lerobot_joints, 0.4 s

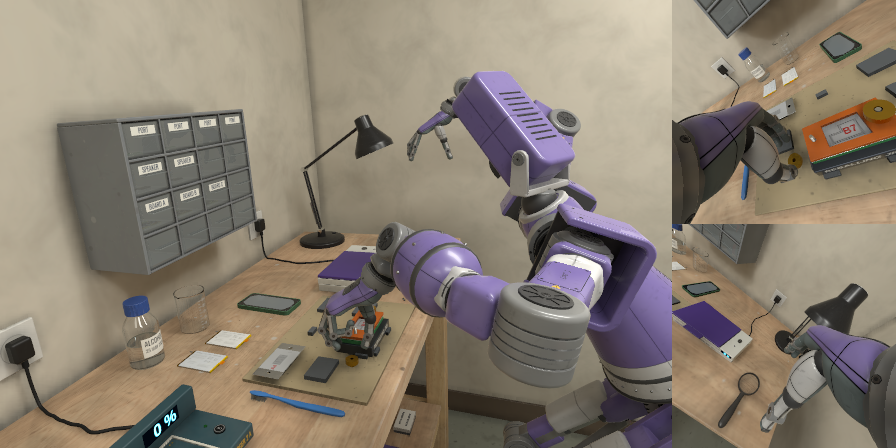R joints 64 126 -1 98 125 -78 6, 377 -423 313, 0 0 -100, 100 0 0, 96, tips 15 -12 123, 21 106 124, 4 106 125, -13 107 122. L joints 143 77 -99 133 66 -77 65, 470 265 57, 0 0 -100, -99 -11 0, 37, tips 15 -21 124, 24 -73 125, 6 -73 125, -10 -40 66. Torso joints 314. Base. Camera 248 986 497, 30 -92 -26, -96 -29 -8
{"right_j1.pos": 64.4, "right_j2.pos": 125.8, "right_j3.pos": -1.0, "right_j4.pos": 98.5, "right_j5.pos": 124.7, "right_j6.pos": -77.9, "right_j7.pos": 6.4, "right_grip.pos": 100, "right_thumb_x.pos": 14.9, "right_thumb_y.pos": -12.0, "right_thumb_z.pos": 123.1, "right_index_x.pos": 21.1, "right_index_y.pos": 105.6, "right_index_z.pos": 124.2, "right_middle_x.pos": 3.9, "right_middle_y.pos": 106.3, "right_middle_z.pos": 125.3, "right_ring_x.pos": -12.6, "right_ring_y.pos": 106.7, "right_ring_z.pos": 121.6, "left_j1.pos": 143.1, "left_j2.pos": 77.1, "left_j3.pos": -99.5, "left_j4.pos": 133.0, "left_j5.pos": 66.4, "left_j6.pos": -76.8, "left_j7.pos": 64.9, "left_grip.pos": 39, "left_thumb_x.pos": 14.8, "left_thumb_y.pos": -20.6, "left_thumb_z.pos": 124.3, "left_index_x.pos": 23.5, "left_index_y.pos": -72.9, "left_index_z.pos": 125.4, "left_middle_x.pos": 6.4, "left_middle_y.pos": -72.7, "left_middle_z.pos": 125.0, "left_ring_x.pos": -10.0, "left_ring_y.pos": -40.2, "left_ring_z.pos": 66.4, "t1.pos": 314.2, "forward.pos": 0.0, "left.pos": 0.0, "turn_left.pos": 0.0}

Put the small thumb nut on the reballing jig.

{"right_j1.pos": 64.4, "right_j2.pos": 125.8, "right_j3.pos": -1.0, "right_j4.pos": 98.5, "right_j5.pos": 124.7, "right_j6.pos": -77.9, "right_j7.pos": 6.4, "right_grip.pos": 100, "right_thumb_x.pos": 14.9, "right_thumb_y.pos": -12.0, "right_thumb_z.pos": 123.1, "right_index_x.pos": 21.1, "right_index_y.pos": 105.6, "right_index_z.pos": 124.3, "right_middle_x.pos": 3.9, "right_middle_y.pos": 106.3, "right_middle_z.pos": 125.3, "right_ring_x.pos": -12.6, "right_ring_y.pos": 106.7, "right_ring_z.pos": 121.6, "left_j1.pos": 141.2, "left_j2.pos": 77.7, "left_j3.pos": -100.3, "left_j4.pos": 133.4, "left_j5.pos": 64.0, "left_j6.pos": -75.2, "left_j7.pos": 65.4, "left_grip.pos": 39, "left_thumb_x.pos": 15.0, "left_thumb_y.pos": -20.5, "left_thumb_z.pos": 124.3, "left_index_x.pos": 23.5, "left_index_y.pos": -72.9, "left_index_z.pos": 125.4, "left_middle_x.pos": 6.4, "left_middle_y.pos": -72.8, "left_middle_z.pos": 125.0, "left_ring_x.pos": -10.0, "left_ring_y.pos": -40.3, "left_ring_z.pos": 66.4, "t1.pos": 314.2, "forward.pos": 0.0, "left.pos": 0.0, "turn_left.pos": 0.0}
